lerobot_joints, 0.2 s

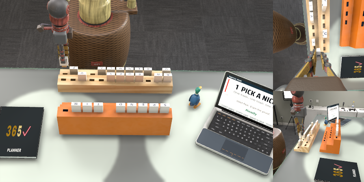R joints 19 -10 29 107 -1 53 -105, 440 -143 157, 0 -1 -100, 100 -6 0, 15. Torso joints 319. Camera 1821 -1 1590, -63 9 -77, 8 100 4
{"j1.pos": 19.1, "j2.pos": -9.8, "j3.pos": 29.1, "j4.pos": 107.4, "j5.pos": -0.6, "j6.pos": 53.1, "j7.pos": -105.1, "grip.pos": 11, "t1.pos": 319.3}

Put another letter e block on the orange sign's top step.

{"j1.pos": 17.3, "j2.pos": -5.3, "j3.pos": 26.4, "j4.pos": 100.7, "j5.pos": -0.4, "j6.pos": 58.0, "j7.pos": -103.4, "grip.pos": 6, "t1.pos": 319.3}
